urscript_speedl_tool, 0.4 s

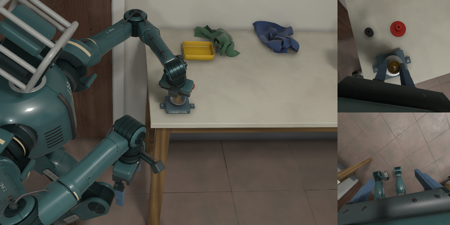R -30 997 720, 0 100 0, -30 0 -95, 110. L 126 1146 1238, 15 91 39, 93 1 -38, 31. Base. Camera 1205, 5 71 71, 100 -8 0

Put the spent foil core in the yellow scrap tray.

speedl(in_tool([0.000, 0.000, 0.000, 0.00, 0.00, 0.00]), a=5) # right
rq_move(0) # right
speedl(in_tool([0.027, -0.001, -0.059, 0.00, 0.00, 0.00]), a=5) # left
rq_move(192) # left
set_base([0.000, 0.000, 0.000])
